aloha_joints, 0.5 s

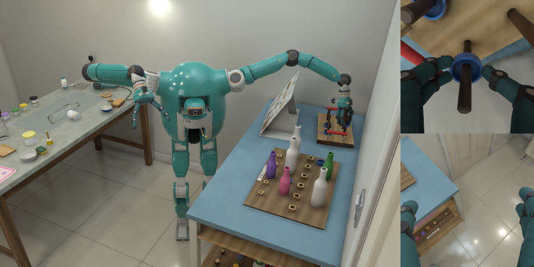R joints 115 88 -74 119 -95 59 -46, 532 -201 348, 72 27 -64, 35 -94 0, 126, tips 0 -75 146, 12 74 147, -12 74 147. L joints 59 120 -100 59 -26 55 52, 211 828 113, 27 13 -96, -47 88 -1, 36, tips 0 27 145, 12 -26 147, -12 -27 147. Torso joints 466. Base. Camera 1798 -74 1037, -86 5 -51, 7 100 -1
[1.029, 2.096, -1.743, 1.026, -0.462, 0.953, 0.911, 0.28, 0.000, 0.027, 0.145, 0.012, -0.026, 0.147, -0.012, -0.027, 0.147, 2.006, 1.542, -1.295, 2.076, -1.658, 1.036, -0.795, 1.00, 0.000, -0.075, 0.146, 0.012, 0.074, 0.147, -0.012, 0.074, 0.147, 0.466, 0.000, 0.000, 0.000]

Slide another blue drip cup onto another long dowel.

[1.138, 2.063, -2.005, 1.118, -0.257, 0.716, 0.748, 0.17, 0.000, 0.020, 0.144, 0.012, -0.021, 0.146, -0.012, -0.022, 0.146, 2.006, 1.542, -1.295, 2.077, -1.659, 1.037, -0.794, 1.00, 0.000, -0.075, 0.146, 0.012, 0.074, 0.147, -0.012, 0.074, 0.147, 0.467, 0.000, 0.000, 0.000]
